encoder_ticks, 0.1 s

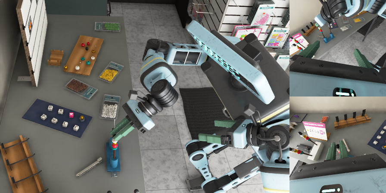R joints 139 2 -78 81 -129 79 65, 660 96 1000, 79 21 -58, 25 -97 0, 13. L joints 115 61 -15 141 103 -84 17, 378 191 1072, 60 -62 -50, -79 -53 -30, 110. Torso joints 231. Base. Camera 830 684 1832, -27 -64 -72, -95 28 11
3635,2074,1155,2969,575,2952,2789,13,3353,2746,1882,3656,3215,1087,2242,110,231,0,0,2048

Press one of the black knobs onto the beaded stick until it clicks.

3632,2075,1153,2972,572,2951,2792,0,3353,2746,1881,3656,3215,1088,2242,110,231,0,0,2048
